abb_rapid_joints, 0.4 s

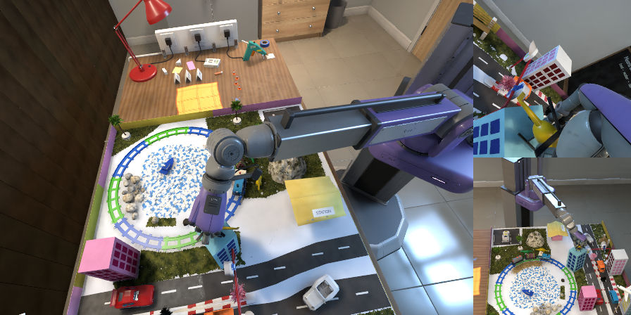R joints 33 103 234 27 -74 -70, 749 -363 229, 14 -25 -96, 86 51 -1, 23, tips 16 25 122, 24 63 123, 7 64 122, -8 29 64, -17 31 57. Torso joints 537. Camera 838 -166 804, -43 -39 -82, -60 80 -6
MoveAbsJ [33.3,103.3,234.1,26.9,-73.7,-70.2], vmax, fine, tool0;
g_MoveTo 23.0;
Set_thumb [16.0,25.4,122.0];
Set_index [24.1,63.2,123.0];
Set_middle [6.5,63.7,122.4];
Set_ring [-7.8,29.0,64.4];
Set_little [-16.8,30.7,56.6];
Set_torso [537.2];

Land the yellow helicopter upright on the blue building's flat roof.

MoveAbsJ [33.3,102.4,231.2,27.1,-72.9,-70.6], vmax, fine, tool0;
g_MoveTo 8.1;
Set_thumb [17.9,38.5,118.1];
Set_index [23.0,57.0,122.0];
Set_middle [5.9,58.7,120.7];
Set_ring [-8.2,29.4,63.1];
Set_little [-16.0,30.8,57.2];
